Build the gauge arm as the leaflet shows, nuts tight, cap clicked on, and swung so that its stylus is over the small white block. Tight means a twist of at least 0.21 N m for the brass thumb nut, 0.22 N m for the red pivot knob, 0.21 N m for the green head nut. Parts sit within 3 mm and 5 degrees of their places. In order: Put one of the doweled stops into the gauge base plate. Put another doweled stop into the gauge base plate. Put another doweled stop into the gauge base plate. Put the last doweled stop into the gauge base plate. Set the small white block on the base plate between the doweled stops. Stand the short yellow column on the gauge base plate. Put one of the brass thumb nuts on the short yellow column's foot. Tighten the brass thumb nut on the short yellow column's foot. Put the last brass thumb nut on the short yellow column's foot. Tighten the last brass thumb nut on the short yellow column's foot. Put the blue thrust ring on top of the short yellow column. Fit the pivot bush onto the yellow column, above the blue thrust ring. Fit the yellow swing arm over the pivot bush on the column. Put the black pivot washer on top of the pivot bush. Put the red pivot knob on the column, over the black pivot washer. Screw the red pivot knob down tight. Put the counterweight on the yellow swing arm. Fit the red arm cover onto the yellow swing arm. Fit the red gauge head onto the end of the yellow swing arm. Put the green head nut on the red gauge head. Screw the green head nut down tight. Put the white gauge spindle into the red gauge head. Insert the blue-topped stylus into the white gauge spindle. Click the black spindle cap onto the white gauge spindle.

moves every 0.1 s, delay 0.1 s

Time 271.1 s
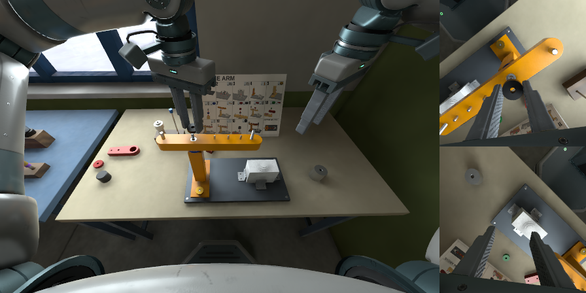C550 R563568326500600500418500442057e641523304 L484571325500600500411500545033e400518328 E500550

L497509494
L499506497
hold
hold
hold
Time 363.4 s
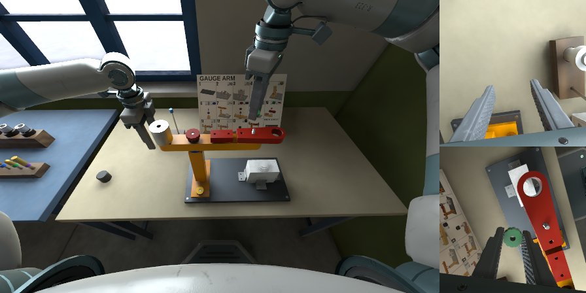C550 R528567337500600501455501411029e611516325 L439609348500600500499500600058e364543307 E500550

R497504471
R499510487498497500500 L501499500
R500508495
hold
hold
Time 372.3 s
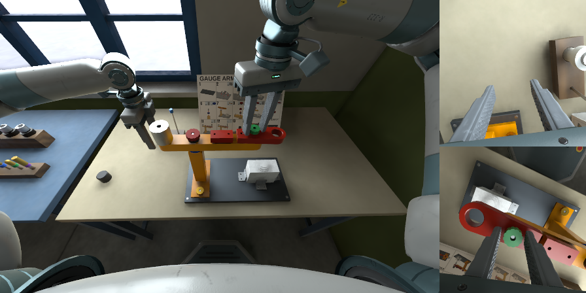C550 R527572325499600500412499452039e611520327 L439609348500600500499500600058e364543307 E500550

R501500499500427499500e493524511
R501499499500436500500
R501499499501451500500
R501499499501468500500
R500499499500483500500
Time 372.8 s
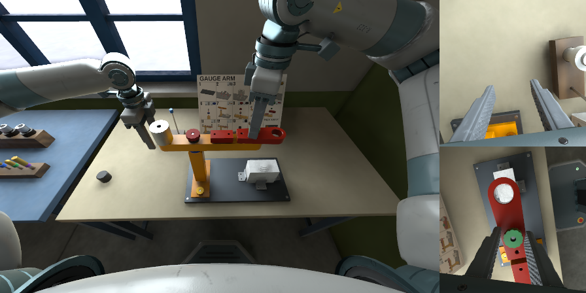C550 R527572325499600500472500404038e609527330 L439609348500600500499500600058e364543307 E500550

hold
hold
hold
R501500498
R501500498501501500489
R501500498501507500500
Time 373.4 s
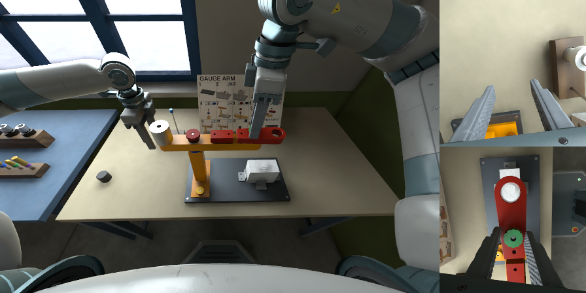C550 R527572325500600500482500402038e608529331 L439609348500600500499500600058e364543307 E500550

R501499499500517500500
R501499499500534500500e504488495
R501499499500551500500
R501499498500564500500e507478490
R501499498500572500500
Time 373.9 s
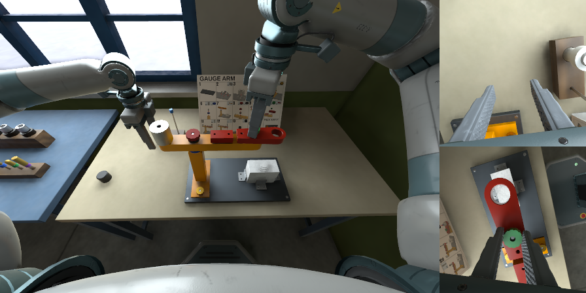C550 R527572325500600500453500412030e609526329 L439609348500600500499500600058e364543307 E500550

R501499498500575500497e506476489
R501499498500576500500
R501499498500576501500e505475488
R501499498500577501500
R501499498500577500500e503474487
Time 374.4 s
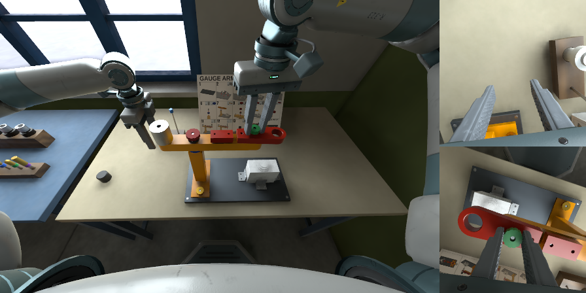C550 R527572325500600500400500503029e611514324 L439609348500600500499500600058e364543307 E500550

R501499499500577500500
R501499499500577500500e500474487
R501499499500577500500
R501499499500576500500e499474486
R501499499500576500500
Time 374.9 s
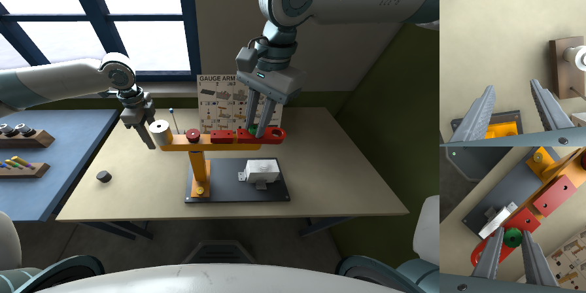C550 R527572325500600500454500589029e612503319 L439609348500600500499500600058e364543307 E500550

R501499499500576500500e497473484
R501499498500577500500
R501499498500577500500
R501499498500577500500e493471483
R501499498500577500500
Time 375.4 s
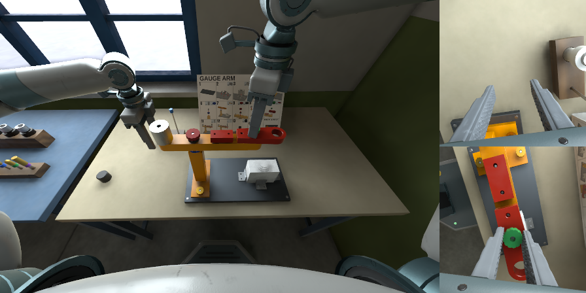C550 R527572325500600500555500584029e610492312 L439609348500600500499500600058e364543307 E500550

R501499498500577500500
R501499499500577500500e488470480
R501499499500576500500
R501499499500576500500
R501499499500576500500e480468477
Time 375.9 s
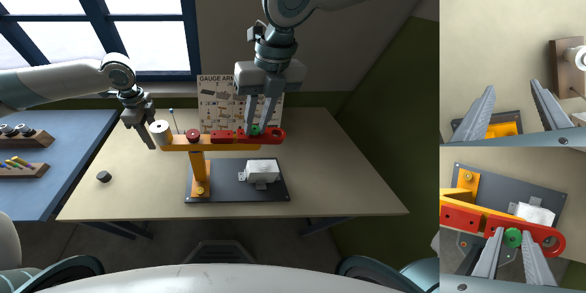C550 R527572325499600500600501494029e606480304 L439609348500600500499500600058e364543307 E500550

R501499499500574500500
R501499499500570499500
R501499499500557499500
R501499499500542499500
R501499499500524500500
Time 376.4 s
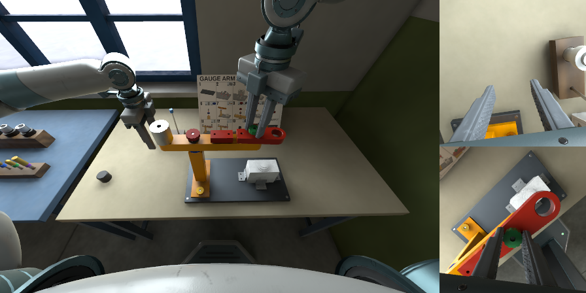C550 R527572325500600500554500416029e599469295 L439609348500600500499500600058e364543307 E500550

R501499499500512500500
hold
hold
hold
hold
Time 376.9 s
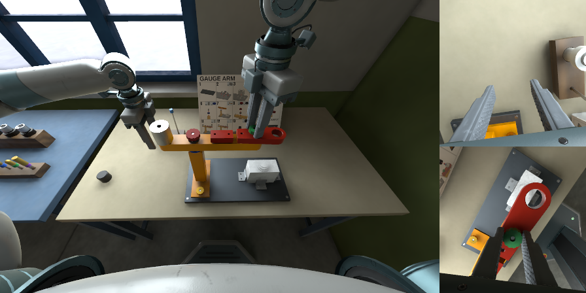C550 R527572325500600500540500408029e598468294 L439609348500600500499500600058e364543307 E500550

R501499499500492500509
R501499499500482500500
R501499499500465500500
R501500499501449500500
R500500499501436500500e518528523
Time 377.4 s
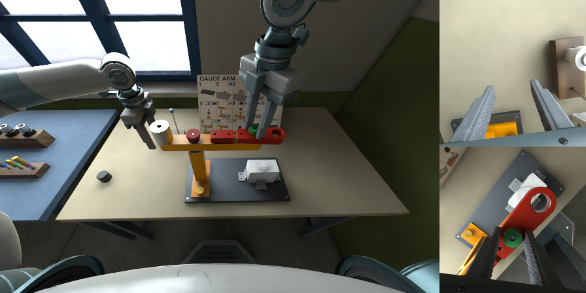C550 R527572325500600500566500425038e601472298 L439609348500600500499500600058e364543307 E500550

R501500499501429500500
R501499499500426500500
R501499499500424500500e515533525
R501499499500424500500
R501500499500423500500
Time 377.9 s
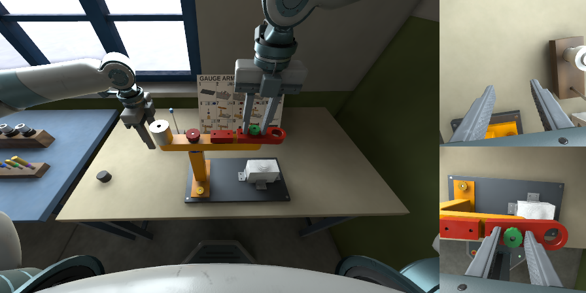C550 R527572325500600500599500516038e608484307 L439609348500600500499500600058e364543307 E500550

R501500499500424500500e509532521
R501500499500423500500
R501499499500424500500
R500499498500424500500e505529518
R500499499500424500500
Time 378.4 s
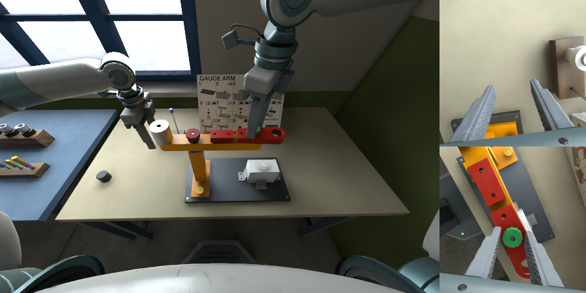C550 R527572325500600500535500594038e611496314 L439609348500600500499500600058e364543307 E500550

R500500499500423500500
R501500499500423500500e502528516
R501500499500423500500
R501500499500424500500
R501500498500424500500e499527514
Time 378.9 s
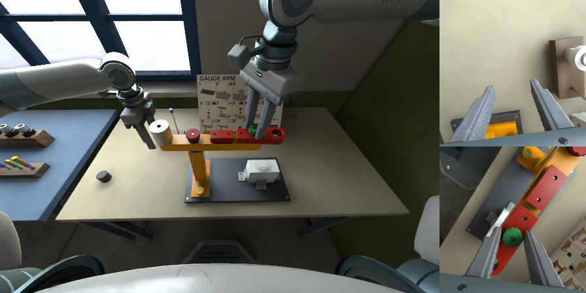C550 R527572325500600500435500576038e612507321 L439609348500600500499500600058e364543307 E500550

R501499499500424500500
R501499499501423500500
R500499499501423500500e496526513
R500500499501423499500
R501500499500424499500
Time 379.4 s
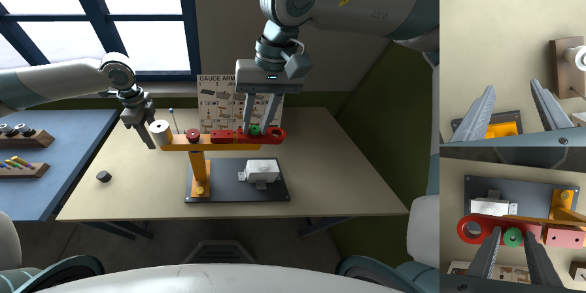C550 R527572325499600500402499481038e611517326 L439609348500600500499500600058e364543307 E500550

R501500498500424499500e494526512
R501499499500426500500
R500499499500430500500
R501499499501443500500e494520508
R500500499501458500500
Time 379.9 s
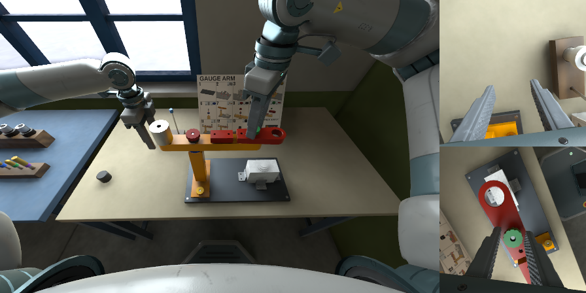C550 R527572325500600500461500408038e609527330 L439609348500600500499500600058e364543307 E500550

R501500498501476500500
R501500498500488499500
hold
hold
hold
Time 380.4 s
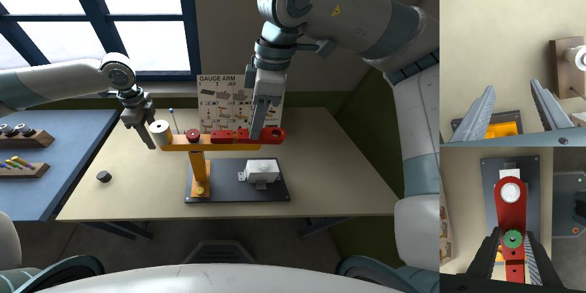C550 R527572325500600500482500402038e608529331 L439609348500600500499500600058e364543307 E500550

hold
R501499499500508501489
R500499499500518501500
R501499499500535500500e505488495
R501499499500551500500
R501499499500564500500
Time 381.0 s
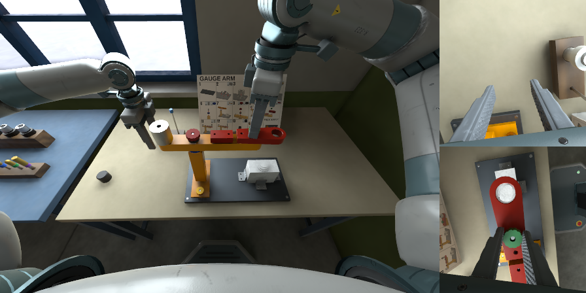C550 R527572325500600500460500408030e609526330 L439609348500600500499500600058e364543307 E500550

R501499499500572500497e507476489
R500499499500575500500
R500499499500576500500
R500499499500577500500e504474488
R500499499500577501500
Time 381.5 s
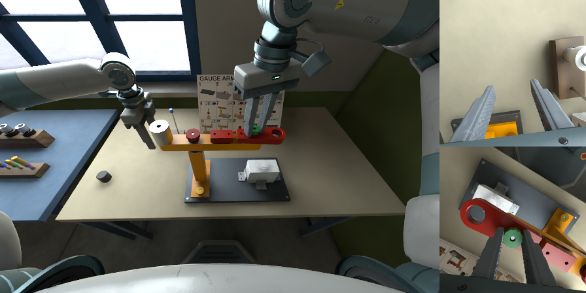C550 R527572325500600500402500482029e611516325 L439609348500600500499500600058e364543307 E500550

R500499499500577500500
R501499499500577500500e503475487
R501499499500577500500
R501499499501577500500
R501499499501576500500e500474486
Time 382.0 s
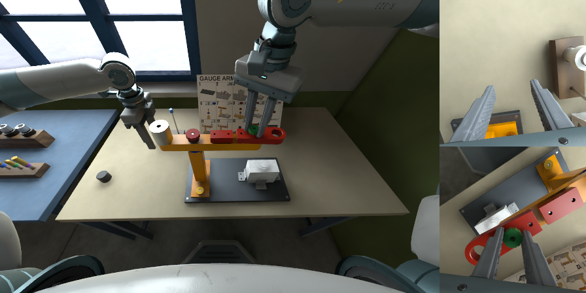C550 R527572325500600500437500577029e612506320 L439609348500600500499500600058e364543307 E500550

R500499499500576500500
R500499499500576500500e498472484
R500499499500577500500
R501499499501577500500
R501499499501577500500e494472483
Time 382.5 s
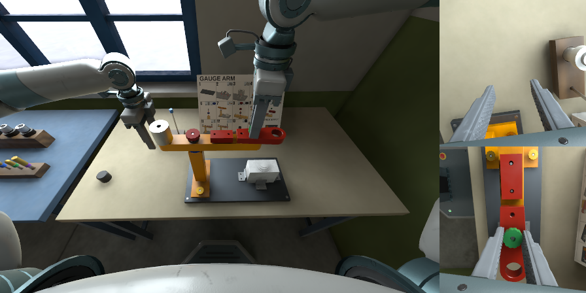C550 R527572325500600500526500597029e611497315 L439609348500600500499500600058e364543307 E500550

R501499499501577500500
R501499499500577500500e490469481
R501499498500577500500
R500499498500577500500
R500499498500576500500e484469478
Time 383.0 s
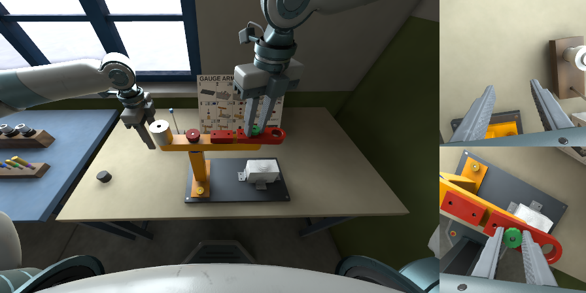C550 R527573325500600500597500525029e608485308 L439609348500600500499500600058e364543307 E500550

R500499498500576500500
R500499499500574500500
R501498499500570500500
R501498499500557500500
R501498499500542500500
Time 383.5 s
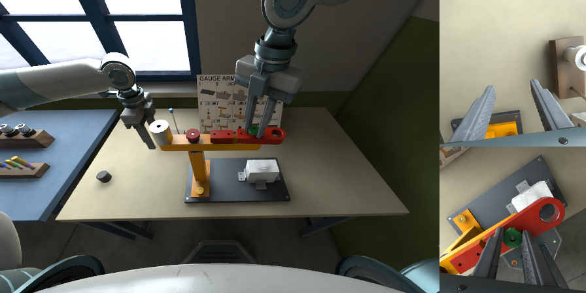C550 R527573325499600500564500423029e600471297 L439609348500600500499500600058e364543307 E500550

R501498499500524500500
hold
hold
hold
hold
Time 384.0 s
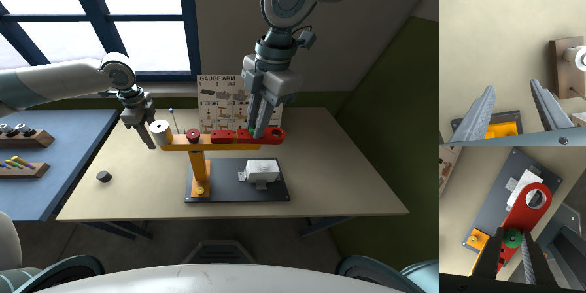C550 R527573325499600500540500408029e599469295 L439609348500600500499500600058e364543307 E500550

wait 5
R501498499500493499509
R501498499501483499500
R501498498501465500500e509513512
R501499498500449500500
R501500499500436500500
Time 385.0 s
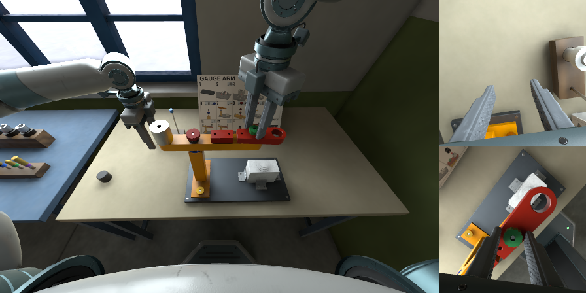C550 R527572325500600501559501420038e600470296 L439609348500600500499500600058e364543307 E500550

R501500499500429500500
R501500500500426500500e518534525
R501499499500424500500
R501499499500424500500
R501499498500424500500e512532522
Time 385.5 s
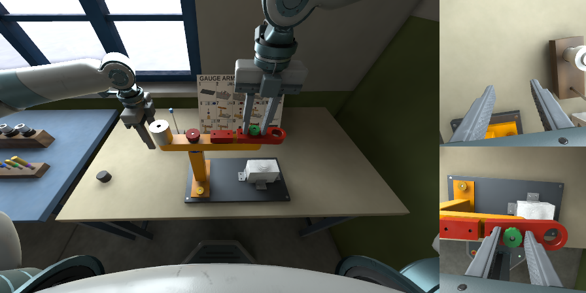C550 R527572325500600500599500515038e608484307 L439609348500600500499500600058e364543307 E500550

R501500499500424500500
R501500499500423500500e507530520
R500500499500423500500
R500499499500423500500
R500499499500424500500e504529518
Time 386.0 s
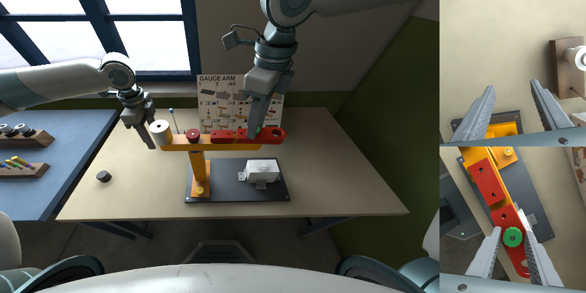C550 R527572325500600500535500594038e611496315 L439609348500600500499500600058e364543307 E500550

R501500499500424500500
R501500499500424500500e502527515
R501500498500423500500
R501499499500423500500
R500499499500423500500e499527514
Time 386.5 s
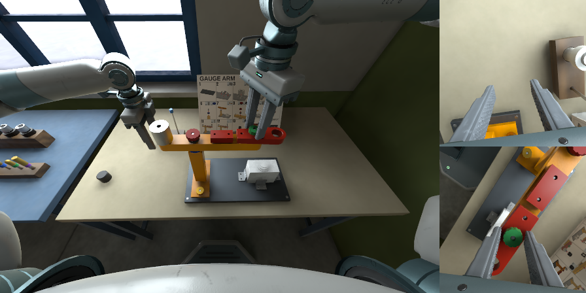C550 R527572325500600500436500577038e612508321 L439609348500600500499500600058e364543307 E500550

R500499499500424500500
R500500499500424500500
R501500499501424500500e495527513
R501500499501423499500
R501499499501423499500e494524512
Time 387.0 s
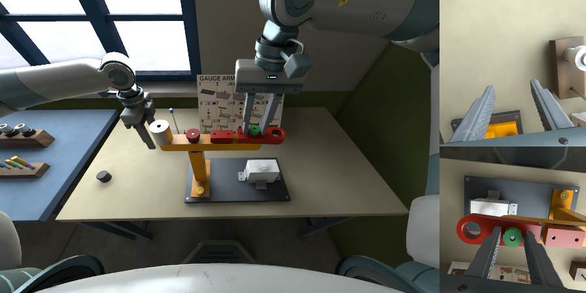C550 R527572325499600500400499492038e611516325 L439609348500600500499500600058e364543307 E500550

R501499498500424499500
R500500498500426500500e493526511
R501500499500430500500
R501500499500443500500
R501499499500458500500e496513505
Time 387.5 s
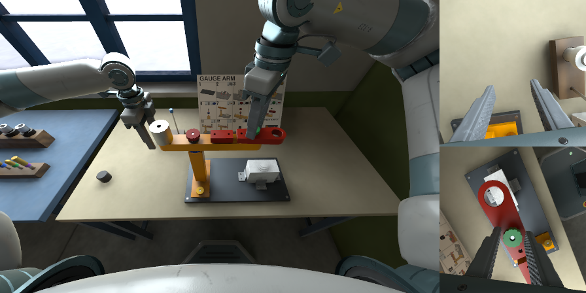C550 R527572325499600500454500411038e609526329 L439609348500600500499500600058e364543307 E500550

R500499499500476500500
hold
R501499498501496500500
hold
hold
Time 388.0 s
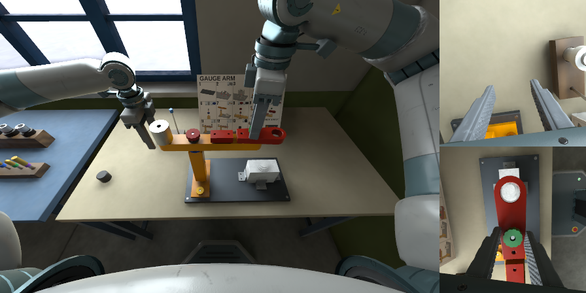C550 R527572325500600500482500402038e608529331 L439609348500600500499500600058e364543307 E500550

hold
R500500499500508500489
R500500499500518500500
R500500499500535500500e505482493
R500500499500551500500e509469487
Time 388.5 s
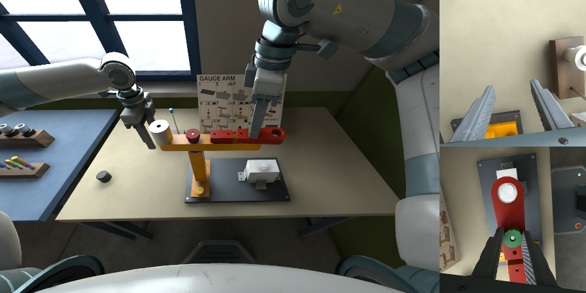C550 R527572325500600500466500406030e608527330 L439609348500600500499500600058e364543307 E500550

R500500499500564500497
R501500499500571500500e507469486
R501500499500575500500
R500500499500576500500e504475488
R500500499500577500500
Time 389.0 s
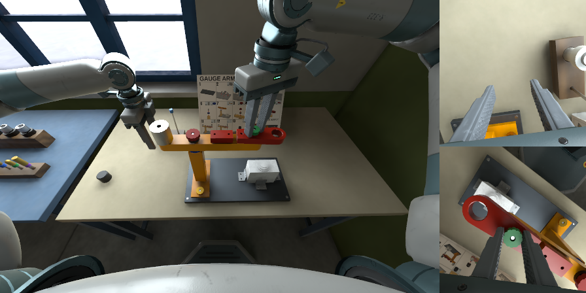C550 R527572325500600500404500472029e611514325 L439609348500600500499500600058e364543307 E500550

R500500499500576501500e502477488
R500500499500574501500e502483491
R501499499500571501500
R501499499500570500500
R501500499500572500500e499480489
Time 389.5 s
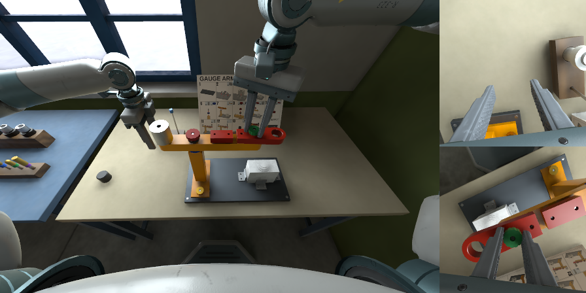C550 R527572325500600500426500567029e612506320 L439609348500600500499500600058e364543307 E500550

R501500499500575500500
R501500499501576500500e497473485
R501499499500577500500
R501499499500576500500e494471483
R501499499500577500500
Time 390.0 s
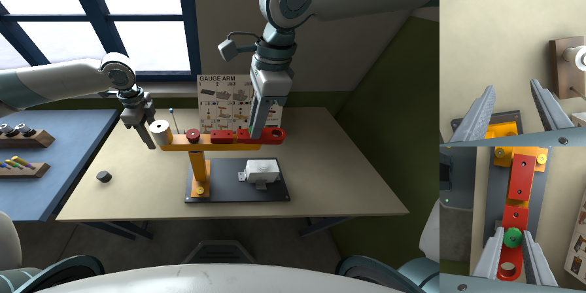C550 R527573325500600500520500598029e611496315 L439609348500600500499500600058e364543307 E500550

R501499499501577500500
R501499499501577500500e490471482
R501499499500577500500
R501499499500576500500e486469480
R501499499500576500500
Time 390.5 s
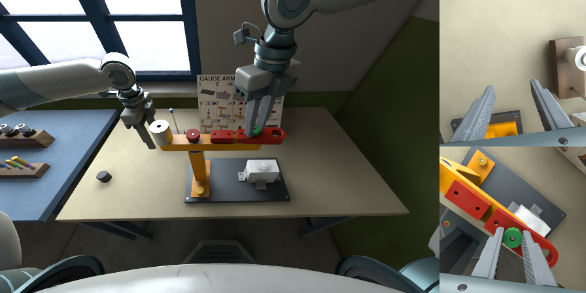C550 R527573325499600500595501531029e608484307 L439609348500600500499500600058e364543307 E500550

R501499499500576499500
R501499499500577500500e479468476
R501499499500575499500
R500499499500573500500
R501499499501561499500e480478482
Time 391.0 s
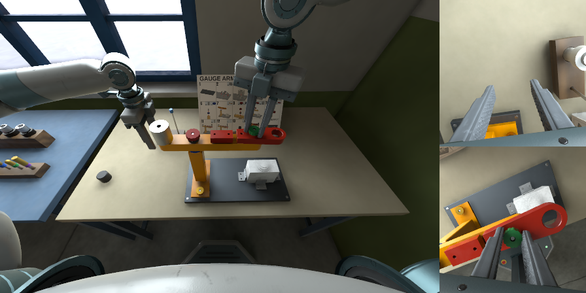C550 R527573325500600499575500433030e600471297 L439609348500600500499500600058e364543307 E500550

R501499499501547500500e489489491
R501499499501529499500
R501499499500515500500
Re500503504
hold
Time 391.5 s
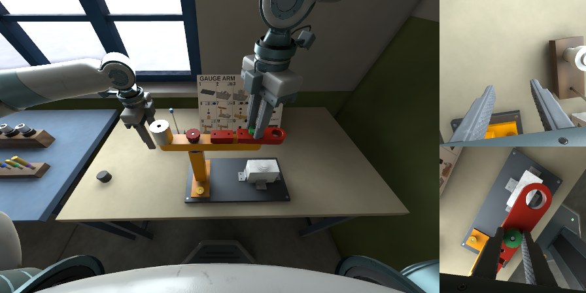C550 R527573325500600500540500408029e597468294 L439609348500600500499500600058e364543307 E500550

hold
hold
R500499499500493500509
R500499499500484500500
R500499499500467500500
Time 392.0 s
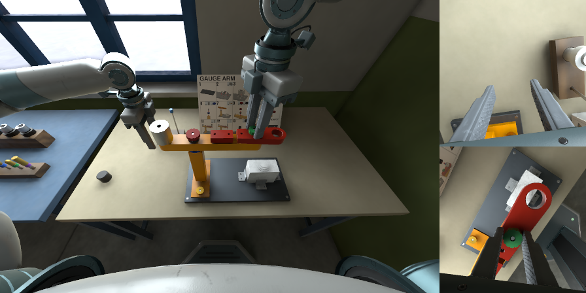C550 R527573325500600500545500411038e598469295 L439609348500600500499500600058e364543307 E500550

R501500499500452500500
R501500499500439500500
R502500499500431500500
R501499499500428500500e517532524
R501499499500427500500
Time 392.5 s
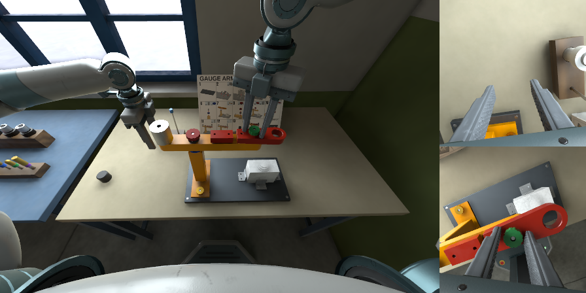C550 R527573325500600500595500470038e605480304 L439609348500600500499500600058e364543307 E500550

R501499499500427500500
R501500499500426500500e512531521
R501500499500426501500
R500500499500426500500
R500500499500426500500e507529519
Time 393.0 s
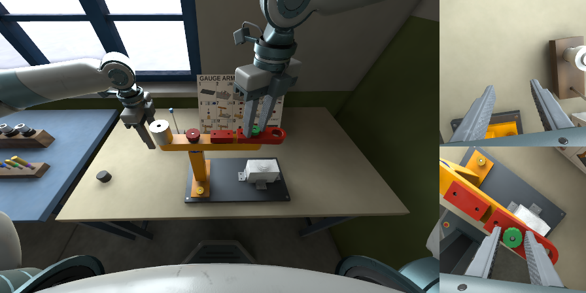C550 R527572325500600500576500565038e610491312 L439609348500600500499500600058e364543307 E500550

R501500499500426500500
R501499499500426500500
R501499498500426500500e503528516
R501499499500426500500
R501500499500427500500e500526514
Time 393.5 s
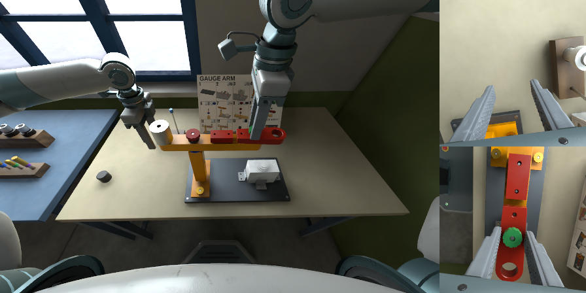C550 R527572325500600500494500600038e611500317 L439609348500600500499500600058e364543307 E500550

R500500499500427500500
R500500499500426500500
R501500499500426499500e498526514
R501500499500426499500
R501499499500426499500e497523512
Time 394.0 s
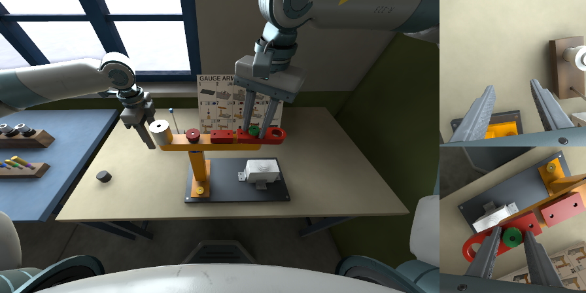C550 R527573325500600500408500538038e611513323 L439609348500600500499500600058e364543307 E500550

R500499498500427500500
R500499498500429500500
R501500499500433500500e496523510
R501500499500446500500
R501500499500461500500
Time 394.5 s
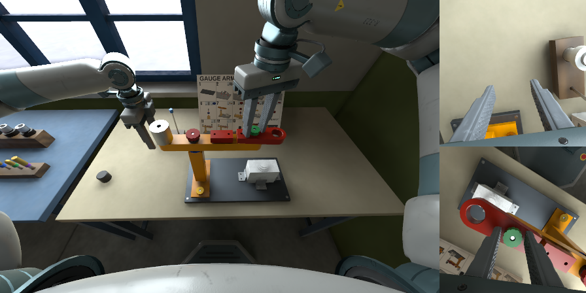C550 R527573325500600500415500447038e610522328 L439609348500600500499500600058e364543307 E500550

R501499499500477500500
hold
hold
hold
hold
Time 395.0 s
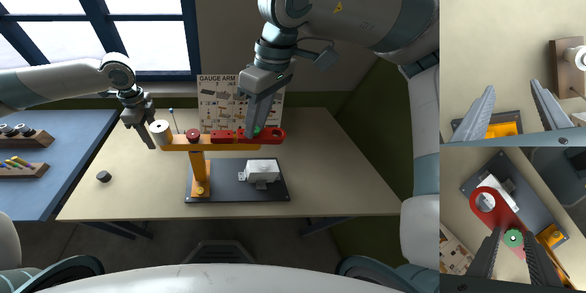C550 R527573325500600500427500431038e610524328 L439609348500600500499500600058e364543307 E500550

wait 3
R500500498
hold
hold
R501500499
hold
hold
R501499499501508500462
R501499499501518500500
R501499499500536500500
R501499499500553500500e503484493
